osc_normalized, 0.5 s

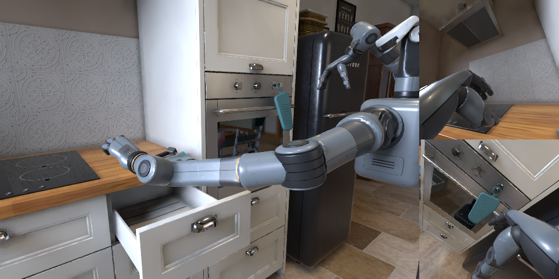R 343 -130 1216, 0 0 -100, 100 0 0, 96, tips 17 -13 122, 29 106 123, 6 107 125, -18 107 121. L 590 720 1009, 90 -12 -42, -42 -50 -76, 40, tips 17 -18 124, 26 -75 125, 6 -75 124, -15 -76 121. Camera -194 946 1201, 79 -58 -19, -60 -80 -1

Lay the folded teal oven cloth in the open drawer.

[0.000, 0.000, 0.000, 0.000, 0.000, 0.000, -1.00, 0.000, 0.000, 0.000, 0.000, 0.000, 0.000, 0.000, 0.000, 0.000, 0.000, 0.000, 0.000, 0.380, -0.062, -0.165, -0.249, 0.498, 0.178, 0.16, 0.000, 0.000, 0.000, 0.000, 0.000, 0.000, 0.000, 0.000, 0.000, 0.000, 0.000, 0.000]
